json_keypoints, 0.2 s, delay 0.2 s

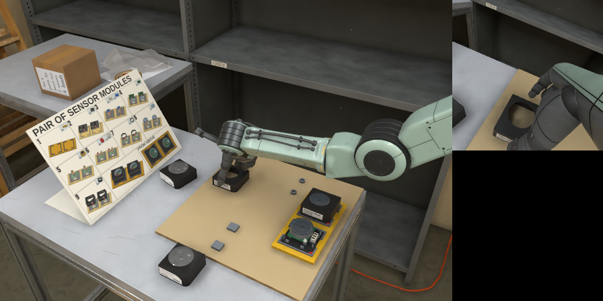R 766 -235 54, 30 -6 -95, -21 -98 0, 63, tips 19 0 149, 19 112 150, 8 52 89, -13 48 79. Base. Camera 416 696 829, 30 -76 -58, -94 -34 -3
{"arm": {"points": [730.0, -227.1, 168.6, 774.8, -194.1, 54.5, 757.6, -275.0, 54.3], "thumb": [19.2, 0.2, 148.5], "index": [19.4, 111.6, 150.1], "middle": [8.0, 52.5, 89.2], "ring": [-13.4, 48.4, 79.3]}, "base": [0.0, 0.0, 0.000]}

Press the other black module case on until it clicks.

{"arm": {"points": [730.0, -226.7, 153.7, 774.9, -193.6, 39.7, 757.6, -274.7, 39.4], "thumb": [19.2, -0.4, 149.1], "index": [19.1, 111.3, 150.2], "middle": [8.0, 52.5, 89.3], "ring": [-13.4, 48.4, 79.4]}}
